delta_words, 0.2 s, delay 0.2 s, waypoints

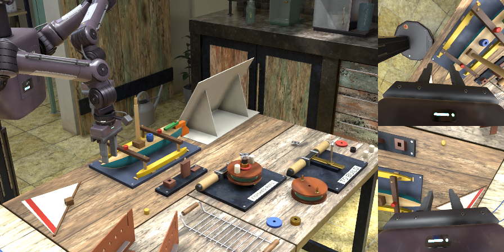R -275 705 1317, 0 100 0, -42 0 -91, 40. L -347 665 1594, 0 100 0, 99 0 -17, 43. Base. Camera 1677, -1 42 91, 100 3 0

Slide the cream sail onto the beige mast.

R right 9 down 9 near 5 tipaway 0 L left 3 down 8 near 13 tipaway 0 B500500500
